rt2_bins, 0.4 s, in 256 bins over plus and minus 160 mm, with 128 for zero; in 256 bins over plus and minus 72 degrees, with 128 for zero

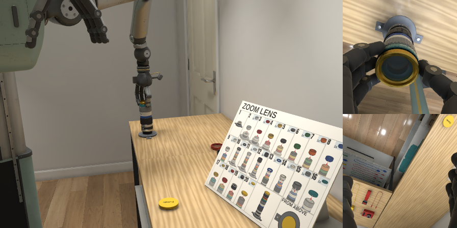R 515 44 1348, 0 0 -100, 0 100 0, 126, tips 0 -75 145, 23 74 147, 0 74 147, -23 74 147. L -128 678 1011, -1 0 -100, 96 -29 -1, 49, tips 0 31 144, 23 -27 146, 0 -36 147, -23 -29 146. Base. Camera 1231 -270 1363, -75 61 -24, 64 77 -5

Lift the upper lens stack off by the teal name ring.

0 128 129 128 128 128 128 0 128 128 128 128 128 128 128 128 128 128 128 128 127 130 138 128 128 128 186 128 128 128 128 128 128 128 128 128 128 128 128 128 128 128
